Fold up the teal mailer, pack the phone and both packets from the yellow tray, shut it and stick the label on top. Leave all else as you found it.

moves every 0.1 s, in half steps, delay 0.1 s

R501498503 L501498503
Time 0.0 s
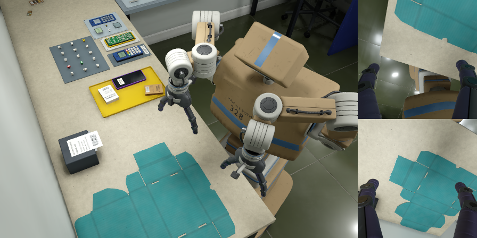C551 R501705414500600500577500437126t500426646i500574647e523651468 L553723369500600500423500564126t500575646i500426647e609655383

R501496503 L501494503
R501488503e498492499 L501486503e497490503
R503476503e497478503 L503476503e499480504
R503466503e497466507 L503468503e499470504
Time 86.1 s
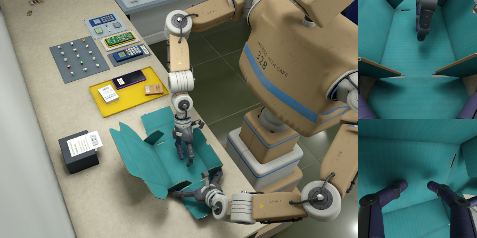C551 R509755406507590457547459422032t500476645i500524647e501665485 L517757387462557573589500546126t500602626i500405633e594687335

Rt500488503 L503466503t500488508i500515509
L501470503t500489508i500518511
L500474504t500489507i500520510
Lt500487508i500521509
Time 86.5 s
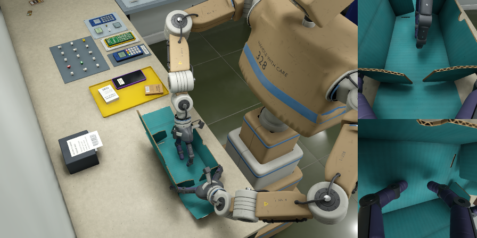C551 R509755406507590457547459422032t500476645i500524647e501665485 L517751387462557573589500546126t500592633i500412638e595684333

Lt500488507i500519507
Lt500489506i500516506
Rt500489503 Li500515506
Li500515506
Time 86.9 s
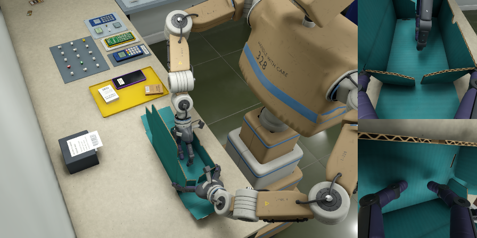C551 R509755406507590457547459422032t500476645i500524647e501665485 L517750387463557573589500546126t500584639i500421641e595684333

Lt500493504i500516506
Lt500493504i500517506
hold
Rt500489503 Lt500483508i500528510
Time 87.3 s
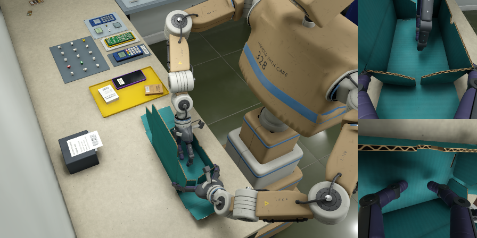C551 R509755406507590457547459422032t500476645i500524647e501665485 L517750387463557573589500546126t500582640i500421642e595684333

Lt500482508i500530510
Li500530510
R505506504
R503464510t500490504
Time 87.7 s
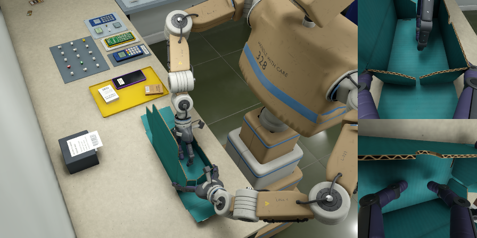C551 R509755406507590457547459422032t500475645i500524647e501665485 L517750387462557573589500546126t500578643i500422644e595684333

R499418519499502497500t500491503 Li500531509
R490394537498508495500t500501500
R482404558499514491500t500507498e477440566
R467438582498524482500t500508498e473466593
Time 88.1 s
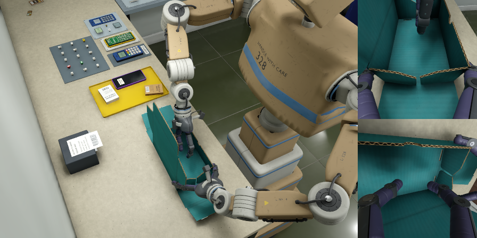C551 R507739411508590456543457420040t500468648i500524647e497654495 L517750388463557573589500545126t500579643i500423645e595684333

R455470601498532476500
R450490614500538472500t500502499
R450496614501540470500
R451502607501542464500 Lt500485506i500531508
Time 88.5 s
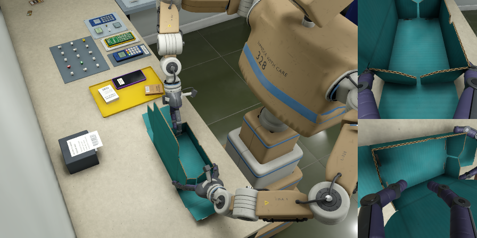C551 R498733432512587453514452414033t500475646i500524647e493655520 L517750388463557573589500545126t500580643i500423645e595684333

R452506604503548454500e509520595
R456510593501552447500e513520578
R461512581500554442500
R463514574501554441500
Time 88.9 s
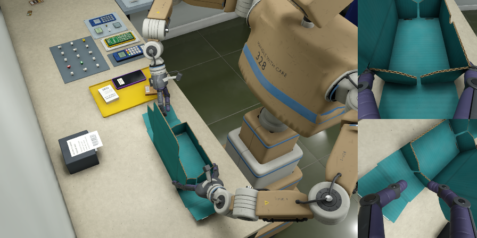C551 R488735453523581447466456417033t500475646i500524647e496660539 L517750388463557573589500545126t500581642i500424645e595684333

R466516568503552441500
R466516568501552441500
R469522565500550444500
R474548557501544453500
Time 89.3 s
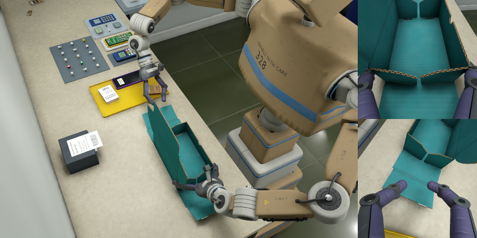C551 R480739467534569436422482440033t500475646i500524647e499667547 L517750388463557573589500545126t500581642i500424645e595684333

R485568539500530466500
R494550521500516483500
Lt500485506i500532508
R502498501502502501500
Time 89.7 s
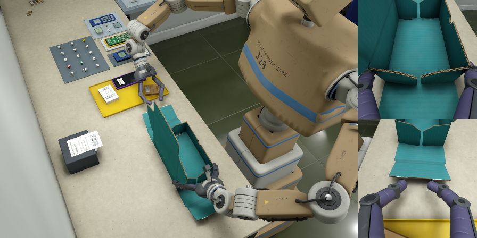C551 R477749475535561429410500455033t500475646i500524647e499674545 L517750388463557573589500545126t500581642i500424645e595684333

R503496499
hold
hold
hold
hold
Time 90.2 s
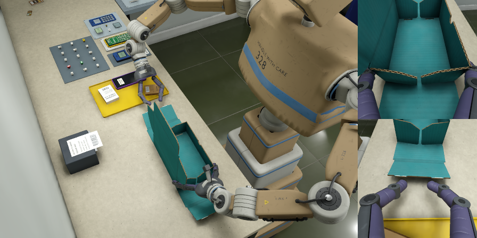C551 R477749475535562429410500456033t500475646i500524647e499674545 L517750388463557573589500545126t500581642i500425645e595684333

R503496497
hold
hold
hold
R514528497 L503504503
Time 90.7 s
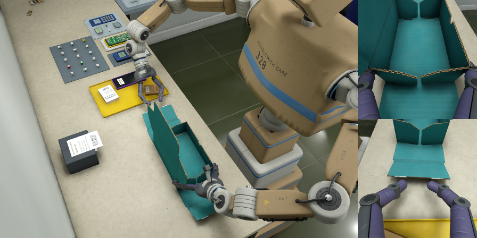C551 R477749474535562429410500456033t500475646i500524647e499674545 L517750388463557573589500545126t500581642i500425645e595684333

R525556490498502499500 L503510503
R528544472496502499500 L503510503
R529518453494502498500 L503510503
R529504445494502498500
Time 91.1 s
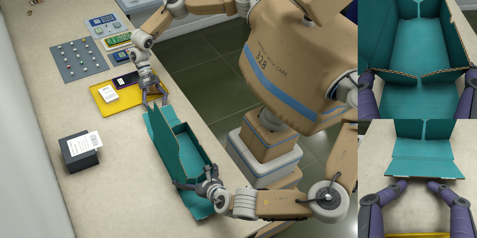C551 R482758469535560428410500457033t500475646i500524647e500681543 L517750388462557573589501545126t500582642i500425645e595684333

R528496444494500500500
R519474460494496504500e497492497
R514452473491490514500
R510448480476476534500
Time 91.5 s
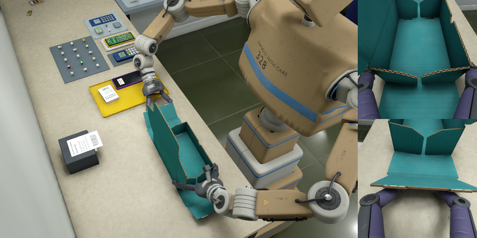C551 R486755460535558426411497455032t500475646i500524647e500682542 L516750388462557573589501545126t500583642i500425645e595684333

R510456478460462553500i500501500 Lt500484507i500532508
R510466474455456562500
R511472466454456566500
R509478459451458567500
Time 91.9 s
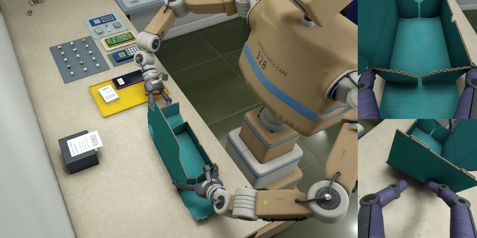C551 R487746454534549420440446441032t500475646i500523646e501679545 L516750388462557573589501545126t500583641i500426646e595684333

R509482454450460569500
R508488452452464570500i500502501
R508494450454466570500
R507500447453470572500i500503501
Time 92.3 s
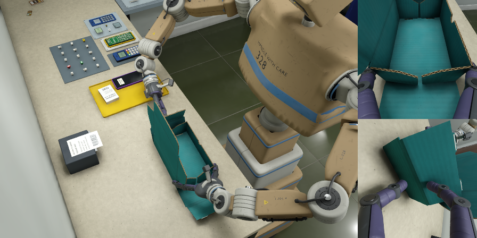C551 R488744445536539415487412454033t500475646i500524646e500681541 L516750388462557573589501545126t500583641i500426646e595684333

R507502447459474570500e493516457
R510500463489486556500
R512496479522502545500
R515496489537512538500
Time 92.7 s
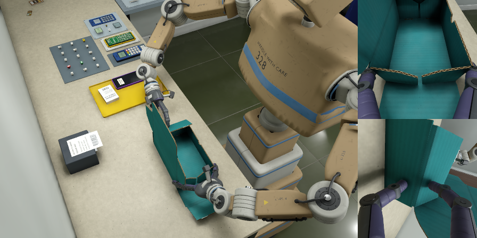C551 R490744436529543415537413469036t500475646i500527647e497679536 L516750388462557573589501545126t500584641i500426646e595684333

R514498492538512534500i500499500
R510500495526508523500t500503499i500495499
Rt500506499i500490498
hold
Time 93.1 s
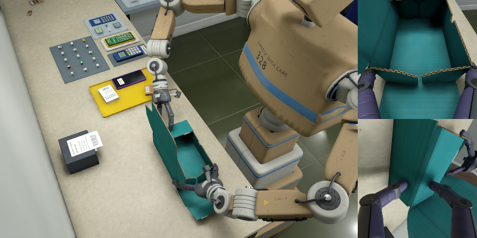C551 R491744434516560422548426453035t500475646i500527647e496672536 L516750388462557573589501545126t500583641i500426646e595684333

Rt500505499i500491498
hold
Lt500501500i500501501
Rt500503499i500492498 Li500493497
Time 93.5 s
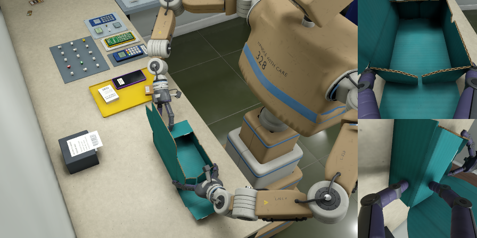C551 R491744434516561422548426452034t500476646i500526647e496672536 L516750388462557573589501545126t500584641i500425646e595684333

Li500492496
Ri500494499
Rt500502500 Lt500499501i500501501
Lt500499500i500507503
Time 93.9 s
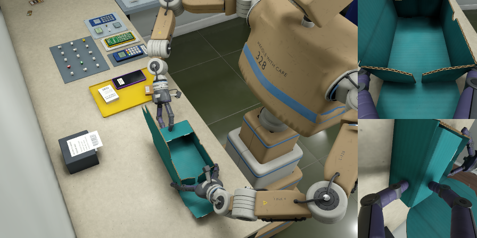C551 R491744434516561422548427452033t500477646i500526647e496672536 L517752388463557573589500545126t500588639i500415641e595685333

hold
Ri500495499
Rt500501499i500496499
Lt500499501
Ri500497499
Rt500502500i500494499
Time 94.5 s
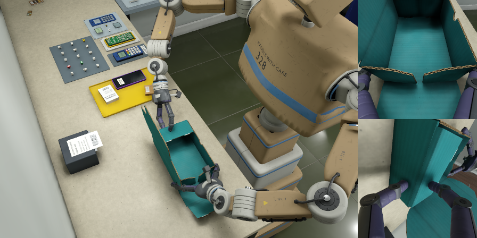C551 R491744434516561422548427452033t500476645i500526646e496672536 L517752388463557573589500545126t500589638i500417642e595685333

Rt500504499i500491498 Lt500499501
R504500501505502504500
R510504495523512524500 L501498503i500504502
R517508489541522545500t500504499 L500500504
R519512488548528555500t500502500i500495499e482458401
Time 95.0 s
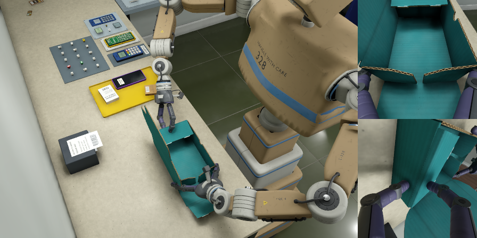C551 R492745433498573432555444438027t500478645i500521645e494668531 L517752388463557573589500545126t500590638i500417642e595685333

R517518489547532556500t500501500i500499500
R511522489545536556500t500500501i500501501
R505518487540536552500i500502501
R500504489521524534500
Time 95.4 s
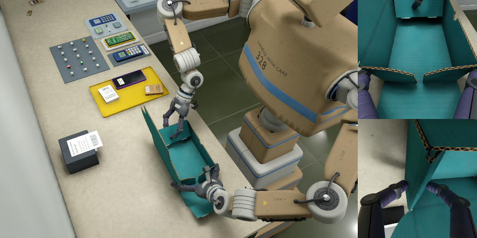C551 R493750432456582463551488415030t500476646i500523646e496663496 L517752388463557573589500545126t500590638i500417642e595685334

Rt500501500i500501501
R499498504t500502499i500501500
R499498504502502501500
hold
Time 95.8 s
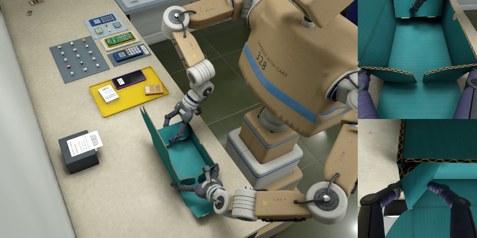C551 R492750431449580467547494412034t500474646i500525646e499664489 L516752388463557573589500545126t500590638i500417641e595685334

Rt500503499i500499500
Rt500507498i500496499
R501498503499500502500t500509497i500492498
R498500499t500511497i500489497
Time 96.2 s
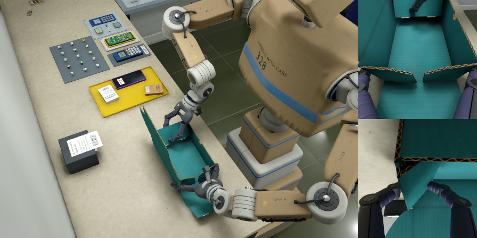C551 R492750431449580468547495412032t500475646i500524646e499664488 L517752388463557573589500546126t500590638i500417641e595685334

R497502497499500504500
R499504497498500506500t500511497
R501504503498498506500i500495499
R500508504499498504500t500508498
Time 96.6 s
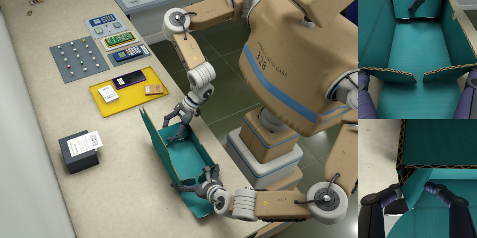C551 R491751431446578467547495412024t500478645i500518645e499665488 L517752388462557573589500546126t500590638i500416641e595685333

R500512506499500504500t500508498
R499514508496500505500
R501516509495500507500
R500518511497500507500i500495499
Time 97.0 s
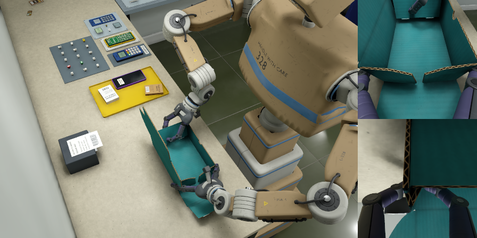C551 R491752432444575465548495412021t500481644i500519645e499667488 L517752388462557573589500546126t500590638i500416641e595685334

R500516511498500506500
R501514509498500506500
R502514507497500507500t500503499i500493499
R500512506497500507500
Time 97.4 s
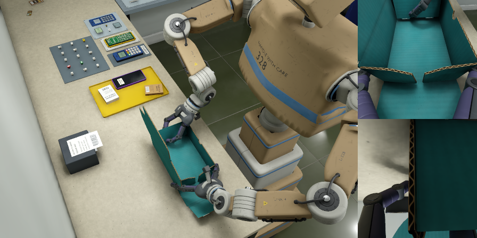C551 R491755432440571463548495413021t500483644i500520645e500671488 L517752388462557573589500546126t500590638i500416641e595685334

R500510506497500507500e505508493
R500510504496500509500i500492498
R500510504496500509500t500505499i500490498
R500510504
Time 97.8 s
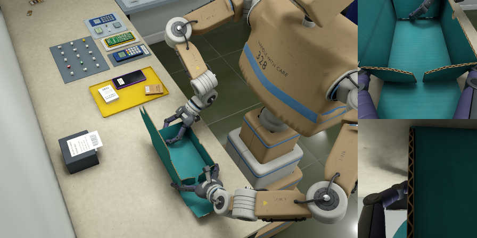C551 R490756432437567462549496413020t500483644i500519645e501673487 L517752388462557573589500546126t500589638i500417641e595685334

Ri500490497
Rt500506499i500490497
Ri500490497
hold
